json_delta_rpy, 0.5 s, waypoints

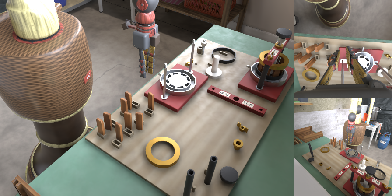R 440 19 887, 0 1 -100, 26 97 1, 22. Camera 663 -780 1530, -19 70 -69, 96 26 0

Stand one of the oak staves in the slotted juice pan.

{"arm": {"position": {"x": 42.7, "y": -84.7, "z": 2.3}, "rotation": {"roll": 0.0, "pitch": -0.1, "yaw": -19.3}}}
